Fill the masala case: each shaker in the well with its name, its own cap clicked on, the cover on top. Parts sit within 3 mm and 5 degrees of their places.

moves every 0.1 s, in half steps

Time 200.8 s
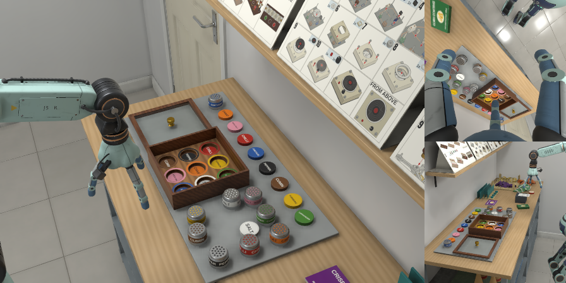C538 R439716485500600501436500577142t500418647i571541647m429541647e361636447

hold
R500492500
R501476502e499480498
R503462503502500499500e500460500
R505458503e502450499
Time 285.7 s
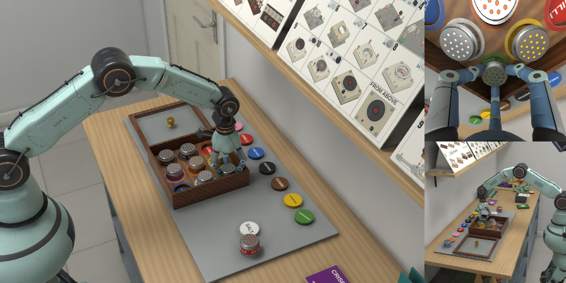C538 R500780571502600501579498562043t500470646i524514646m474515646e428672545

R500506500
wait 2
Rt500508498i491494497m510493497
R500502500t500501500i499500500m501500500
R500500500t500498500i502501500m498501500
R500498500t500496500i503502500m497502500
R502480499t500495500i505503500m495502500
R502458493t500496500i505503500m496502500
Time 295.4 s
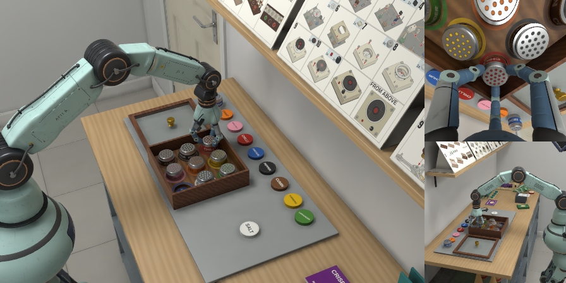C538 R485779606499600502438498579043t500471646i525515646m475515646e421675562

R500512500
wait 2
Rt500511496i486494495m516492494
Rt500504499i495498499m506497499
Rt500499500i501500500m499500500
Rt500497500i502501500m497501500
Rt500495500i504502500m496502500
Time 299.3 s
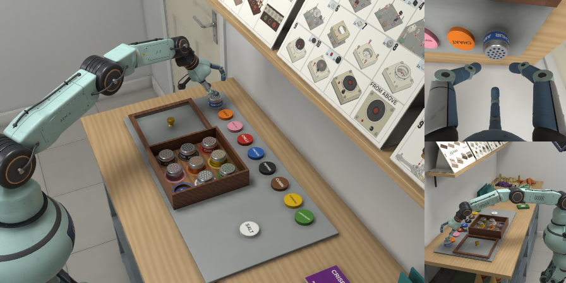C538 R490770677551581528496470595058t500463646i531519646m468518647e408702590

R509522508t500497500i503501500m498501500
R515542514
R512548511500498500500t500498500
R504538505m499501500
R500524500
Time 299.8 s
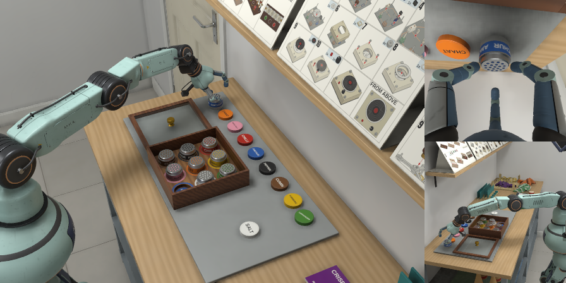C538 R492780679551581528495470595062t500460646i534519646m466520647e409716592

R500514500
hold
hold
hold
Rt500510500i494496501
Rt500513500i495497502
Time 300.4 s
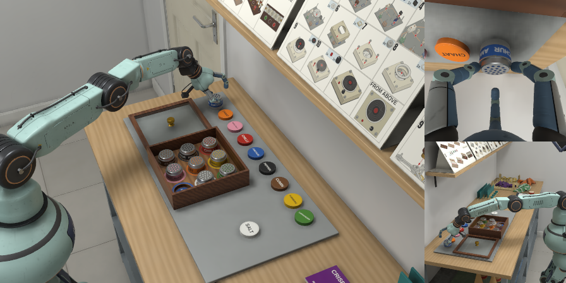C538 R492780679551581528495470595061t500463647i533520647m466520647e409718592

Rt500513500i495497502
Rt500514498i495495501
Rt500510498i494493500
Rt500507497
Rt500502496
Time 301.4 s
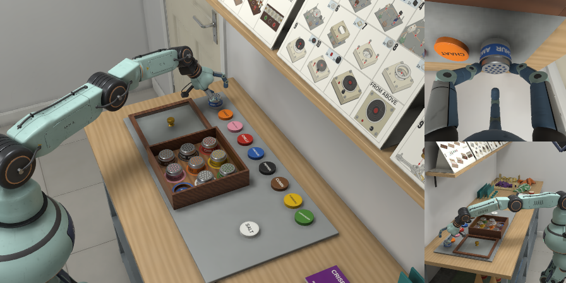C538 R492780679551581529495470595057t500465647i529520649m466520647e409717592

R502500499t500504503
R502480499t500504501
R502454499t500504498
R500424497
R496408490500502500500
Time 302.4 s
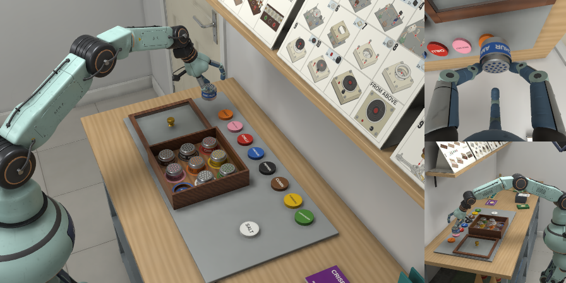C538 R488757659546587519520469593056t500466648i530518650m466520647e407681582

R482500425500534518500
R485500428500536518500
R486500432499536517500
R486500435498536515500
R487502437498536513500
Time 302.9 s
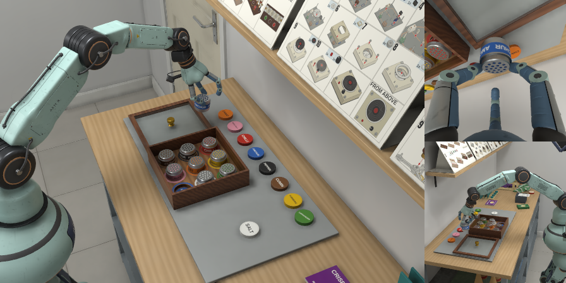C538 R484758640537593505554474580056t500466648i530518650m466520647e406670575

R487500440496536511500
R487500440496536511500
R488498441495536510500
R488500441495536510500
R488500444494536508500
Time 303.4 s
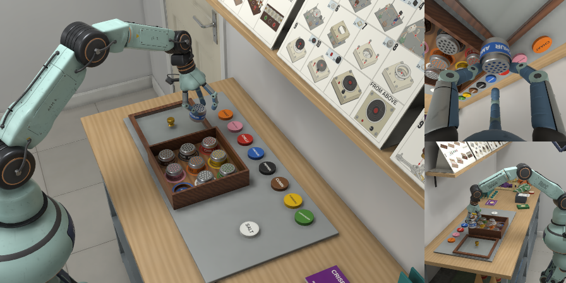C538 R480758623528596492580482558056t500466648i530518650m466520647e407665570

R487500445492536507500
R488500444492538507500
R488500444493536504500
R488500444491536502500
R487498442491536502500
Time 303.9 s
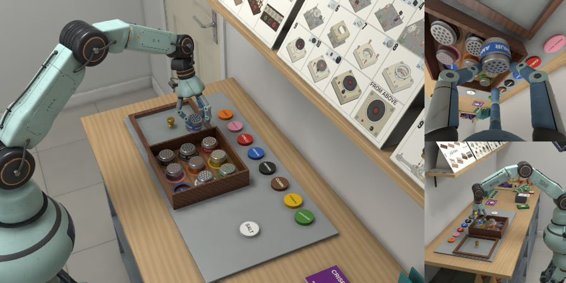C538 R476758607518596477595488528056t500466648i530518650m466520647e407662567

R487500442491536502500
R487500442490536501500
R487500442489536499500
R487500440489536499500
R489500438487536498500
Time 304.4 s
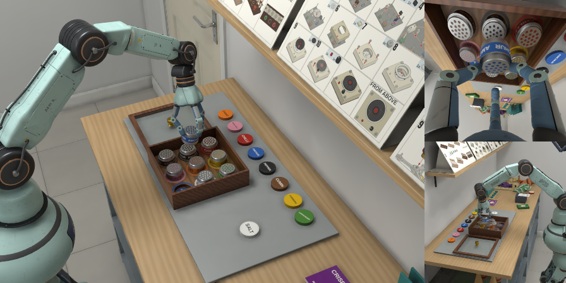C538 R472758590508593464599489495056t500466648i530518650m466520647e408660562

R486500438486536496500
R485500434486534496500
R485500431485534495500
R485500428485534495500
R483500422483534493500
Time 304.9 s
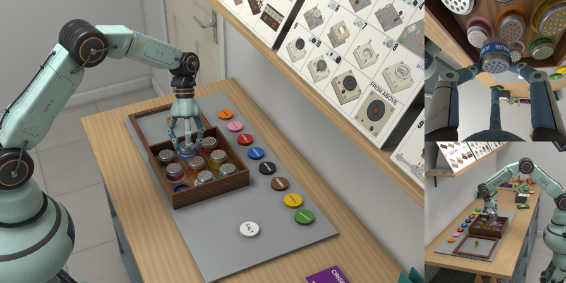C538 R468758571498587451592482465056t500466648i530518650m466520647e409658558

R481502418485530492500
R482506415485528492500
R484512429486522493500
R488518450490514495500
R495514476496506498500
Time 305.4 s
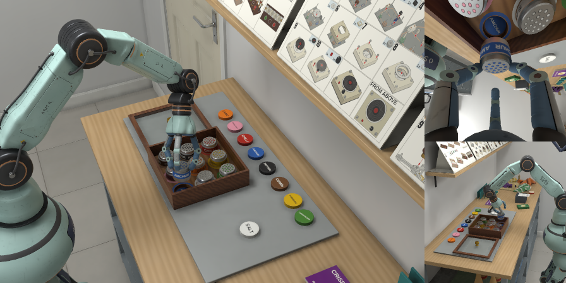C538 R464760553493581442582472450056t500466648i530518650m466520647e410655552

R499506493
R500500500
hold
hold
R499514498502500499500
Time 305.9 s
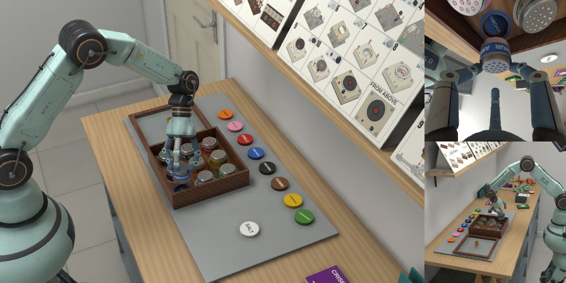C538 R464761552493581442581472449056t500466648i530518650m466520647e411655552

R497530497505500496500
R497540497509500495500
R497544500510500494500
R499540498
R499532498503500497500
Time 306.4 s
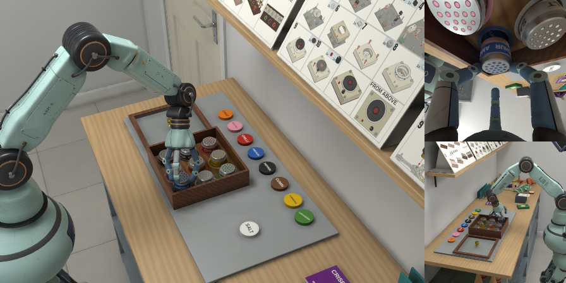C538 R463772552496585447580471448056t500466648i530518650m466520647e413657552

R501522502
R500516500
R500514500
R500514500
R500512500
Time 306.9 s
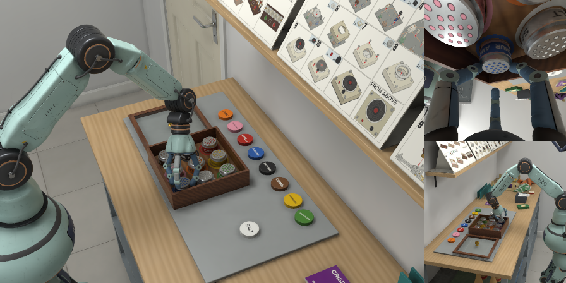C538 R463777552496585447580471447056t500466648i530518650m466520647e414660553

R500510500
R500506500
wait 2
Rt500500499i499498500
Rt500499500i500499500
Rt500498500i502501500m498501500
Rt500496500i504502499m496502500
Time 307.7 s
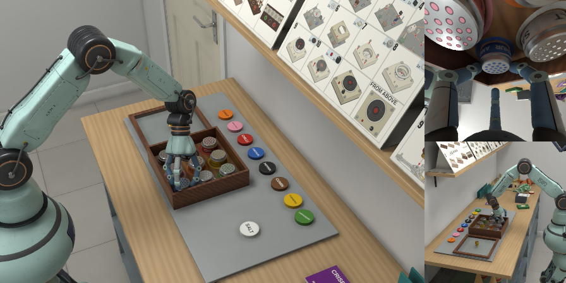C538 R463778552496585447580471447058t500465648i530519650m466520647e415660553

Rt500491499i511506498m493504500
Ri508503498m496502500
Rt500496499i503500498m501499500
Rt500501500i498498499m504498500
Rt500502500
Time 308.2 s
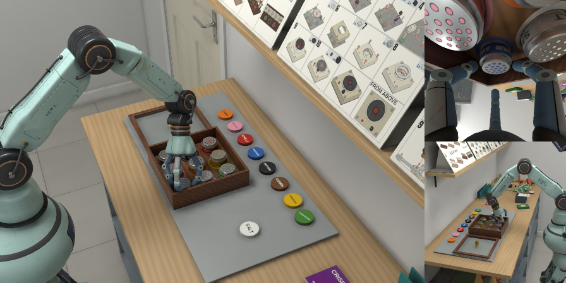C538 R463778552496585447580471447070t500457647i537522647m463522647e415660553

Rm502499500
Ri499499500
hold
R500486500
R500466500
R514452488504496502500
R536448471510490505500
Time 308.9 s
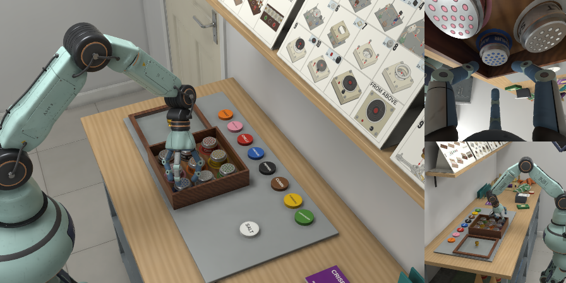C538 R464773552496585448580471448067t500459647i536521647m464521647e413657551

R557456456515484508500
R567478449520480511500
R567496449522476510500
R564502452522474510500
R561502455522474507500
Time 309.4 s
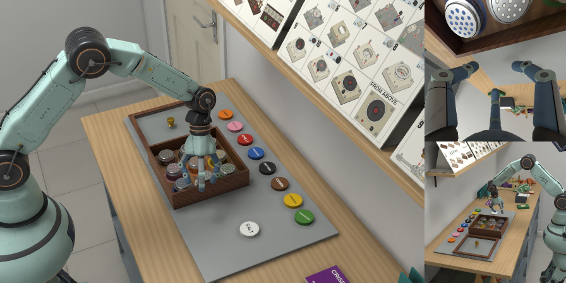C538 R481766538497593464591488461067t500459647i536521647m464521647e417655539

R557504456524474506500
R557504456522472504500
R557504456522472504500
R558504454522472504500
R563504453523472502500
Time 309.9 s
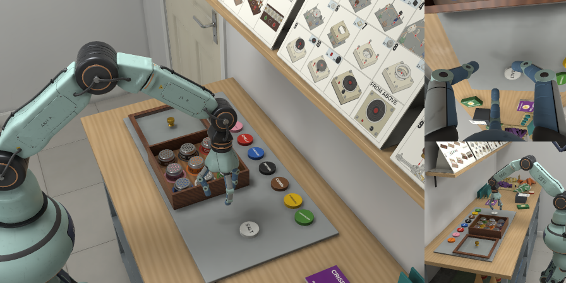C538 R497768527498599485599499485067t500459647i536521647m464521647e424660527

R564506452521474500500
R567510449518476500500
R560516456516480500500
R542522469511488498500
R524520482506494498500
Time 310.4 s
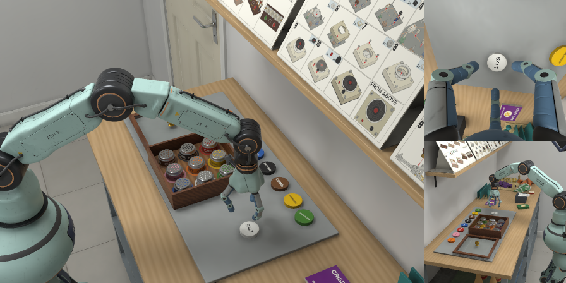C538 R513770516499600500600501504067t500459647i536521647m464521647e434673517

R508510493
hold
hold
hold
hold
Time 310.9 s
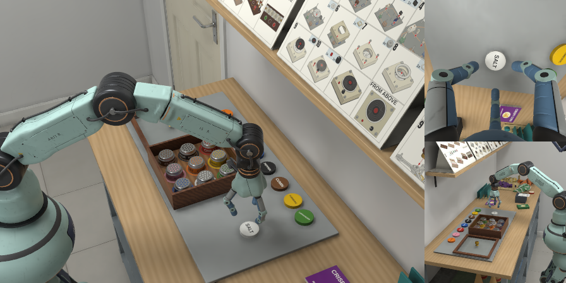C538 R514772514500600501600500505067t500459647i536521647m464521647e434674516

R500522500t500501500i499499499
R500544500
R500560500
R501564502500498497500
R500554500
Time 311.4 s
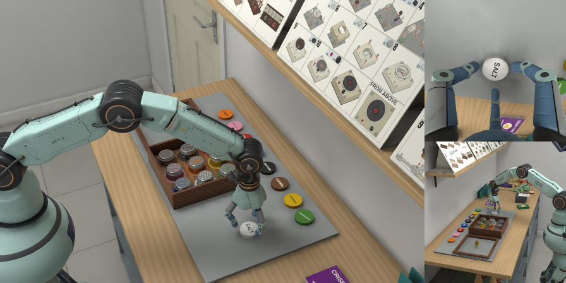C538 R514786514501600501600499506065t500459647i535520646m464521647e437680516

R500538500500500497500
R500522500
R500510500
R500504500
hold
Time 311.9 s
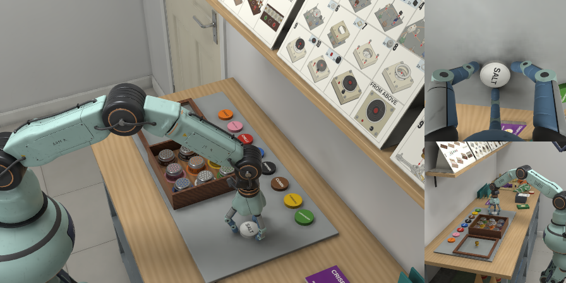C538 R514790514502600501600498506065t500459647i535520646m464521647e438682516

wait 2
R500502500t500505500i496498500m504497500
hold
R500502500t500505500i496498500m504497500
Rt500506500i496498500m504498500
Rt500506500i496498500m505498500
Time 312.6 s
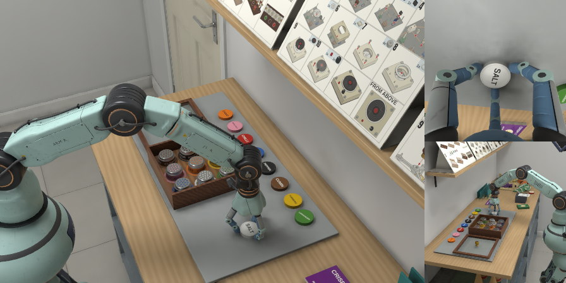C538 R514790514502600501600498506056t500465647i531518646m468518647e439682516

Rt500501500i501500500m501500500
Rt500506498i493496498m507496498
Rt500512496i485491495m515491495
Rt500517494i479488492m520488492
hold
hold
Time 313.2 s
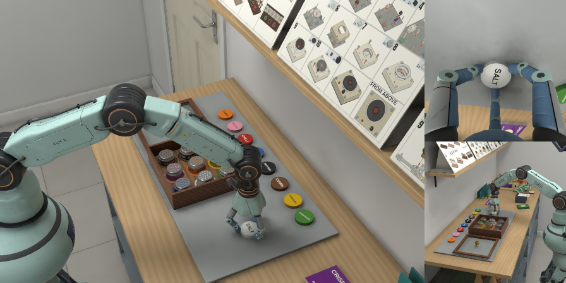C538 R514790514502600501600498506050t500468646i529517646m471517646e439682516

R500476500t500515495
R500448500
R497420503
R491410511500498500500
R473424539500486500500
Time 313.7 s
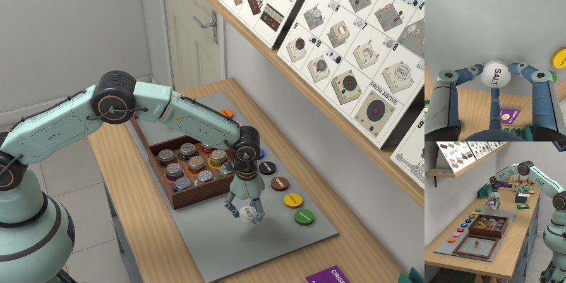C538 R513773516502600501600497507050t500468646i529518646m471517646e434673517

R456450568498476501500
R446474581498468501500
R445492583501464502500
R448500580501462502500
R449500576500462500500
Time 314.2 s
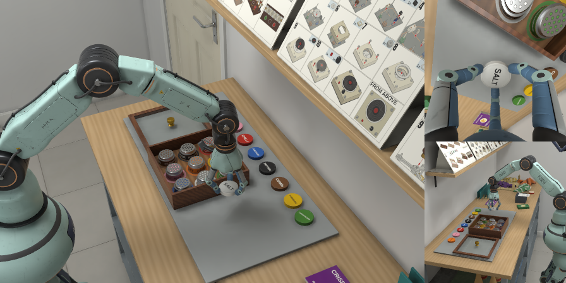C538 R499768538502600501592498539050t500468646i529518646m471517646e424660527

R448500577500462500500
R448502580500462500500
R446504581498466501500
R448506577500470503500
R459514560501480502500
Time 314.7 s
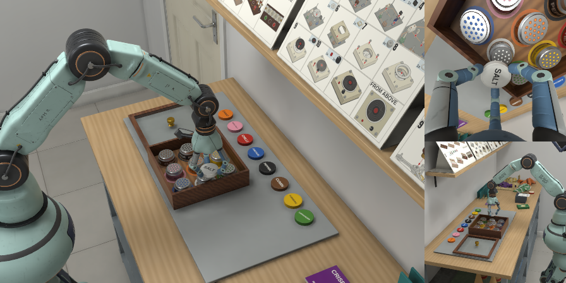C538 R486769557502600501577498564050t500468646i529518646m471517646e417655537

R473518539500488500500i481487492m520490492
R487514519
hold
R500500500
R500500500503500500500
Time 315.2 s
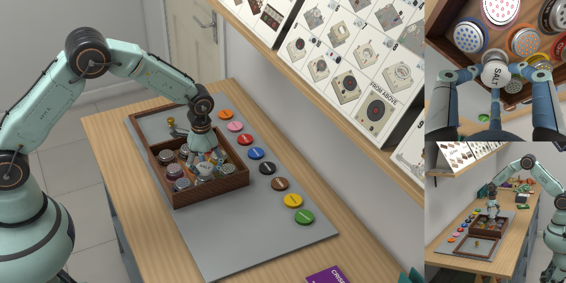C538 R482772563502600501573498568050t500468646i530517646m471517646e416655540

hold
Ri480489492m518490493
hold
hold
R500508497503500503500
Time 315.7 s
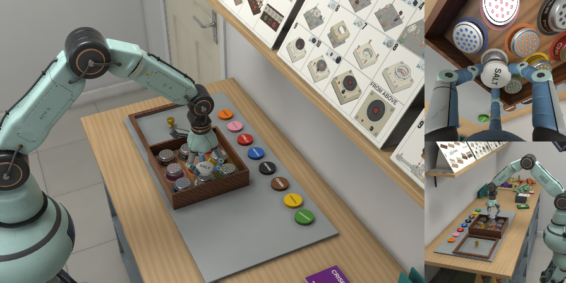C538 R482772563502600502573498568050t500468646i530517646m471517646e416655539

R500518494504500505500
R500522497505500503500
R500522497
R499520498
R500516500
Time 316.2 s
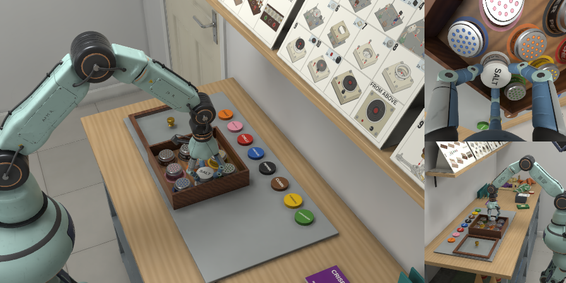C538 R482778562499600505573497568050t500468646i530517646m471517646e419658539

R500510500
hold
R500500500
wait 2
R500508500
R500514500
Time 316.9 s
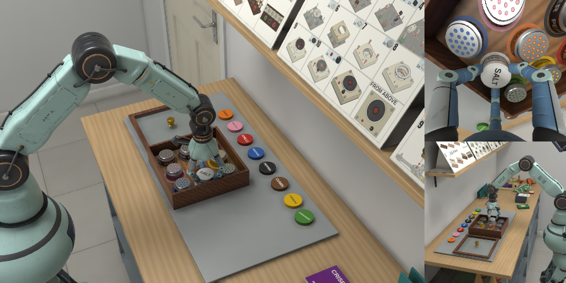C538 R482779562499600505573497568050t500468646i530517646m471517646e420659539

R500518500
R500520500
R500518500
hold
R502514499498500501500
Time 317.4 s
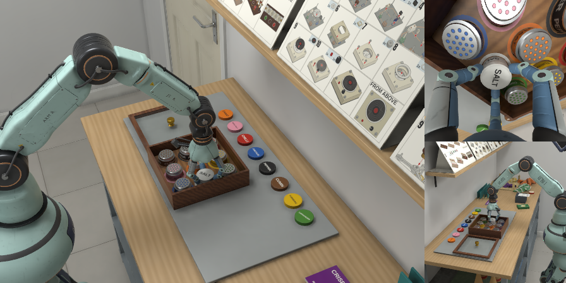C538 R482780562500600505573497568050t500468646i530518645m472517645e420659539

hold
hold
hold
R500508500t500511497i485491496m513492496
R500504500t500504499i495497499m505497499
R500504500t500499500i501500500m499500500
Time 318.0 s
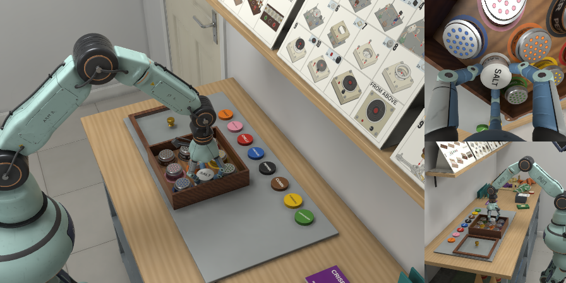C538 R482780562499600505573497568051t500467646i530517646m472517646e420659539

R500498500t500497500i503502500m498501500
R500480500t500495500i504502500m496502500
R507458502t500493500i504503500m495503500
R530446511499498496500t500495500i502501501
R558450521498496491500t500498500i500500501m498501501
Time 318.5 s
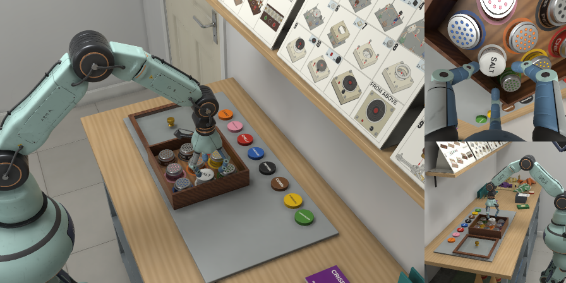C538 R487771564501600504572496569064t500460646i536521646m466520646e418657539

R580468531498494489500
R591486535497492484500
R597496538496490483500
R595500536494490481500
R597502535496490480500
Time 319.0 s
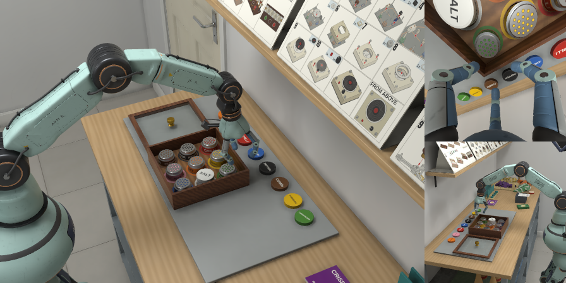C538 R512768573515599501565490575064t500460646i535520647m466520647e426669544

R595500536496490480500
R593504536496490483500
R584510533495492486500
R564518524498496489500
R543522516499498493500
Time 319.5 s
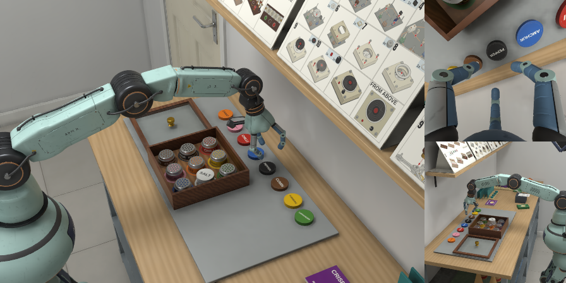C538 R533770581526596499559485579064t500460646i535520647m466520647e436693550

R522514507
hold
hold
hold
hold
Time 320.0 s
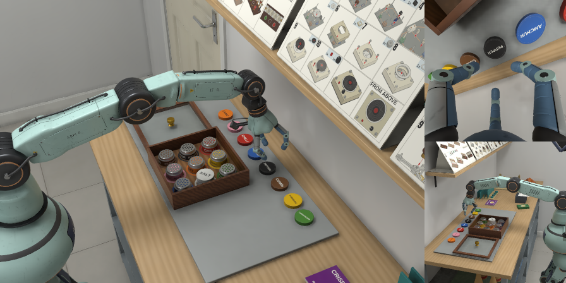C538 R535771581527596499558485580064t500460646i535520647m466520647e438699551

R506522500t500497500i503502500m497501500
R513544499
R513564499500498500500
R510566499
R506556500
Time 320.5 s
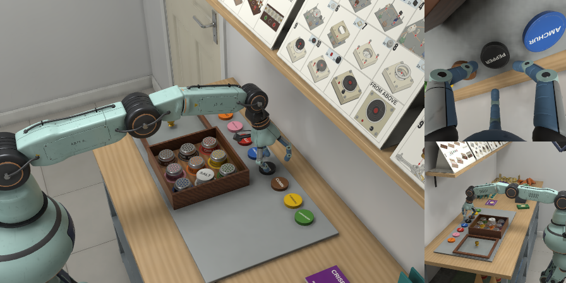C538 R537783581527596499558485580069t500457646i537522647m463521647e440711551

R501540502
R501524502
R500512500
R500504500
hold
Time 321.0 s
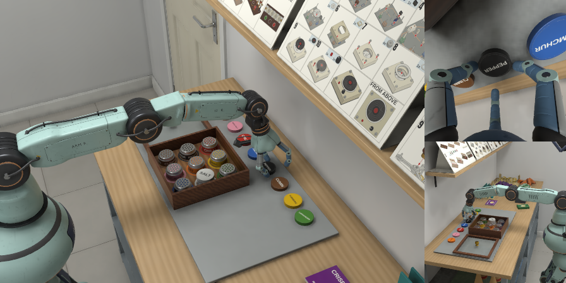C538 R537789581527596499558485580070t500457646i537522647m463521647e440716551

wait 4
Ri493496501
Rt500506500
Rt500509501i492495501
Rt500512500i492495500
Rt500511500i492493500
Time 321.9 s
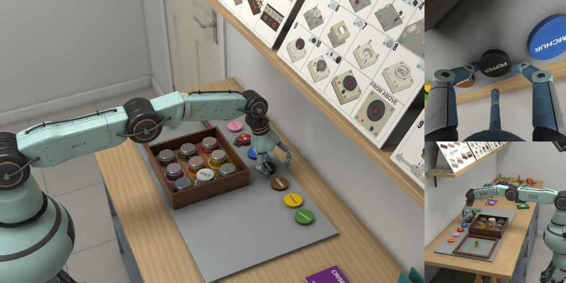C538 R537789581527596499558485580064t500461648i532521649m463521647e440716551

Rt500510498i492491499
Rt500508497
Rt500506496i492491498
Rt500503496
Rt500503496
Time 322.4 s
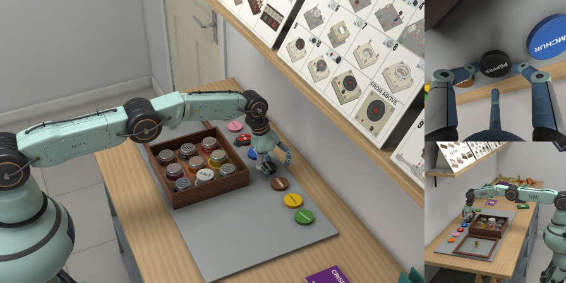C538 R537789581527596499558484580063t500462646i531521649m463521647e440716551

hold
hold
R502478499
R500452500
R498426501t500503504
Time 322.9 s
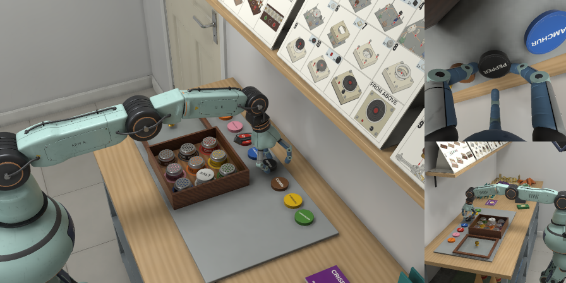C538 R538786581528596499558484580063t500460644i530520649m463521647e440713551

R493414501498500501500
R473426505498504501500
R453448510498508501500t500506501i496494499
R437464513500512500500i497494499
R418480519501516502500
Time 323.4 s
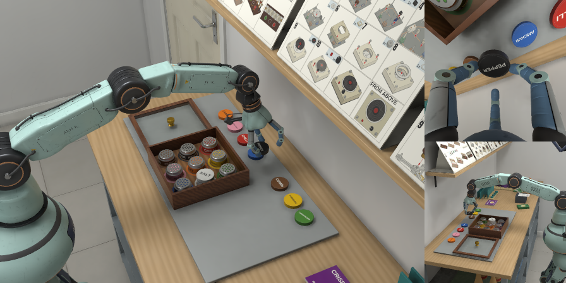C538 R529767583527596497562485577063t500458649i529520649m463521647e433687552

R402490522500522503500
R396498521500526503500
R396502521500528503500
R396502521500528503500
R398502523498528501500
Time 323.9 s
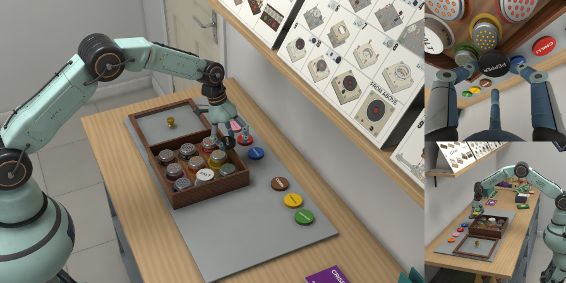C538 R501766589525596492579485560063t500458649i529520649m463521647e418665555

R398502523498526501500
R399502521498524501500
R406506521498520501500
R418512519500516503500
R441520514500512503500
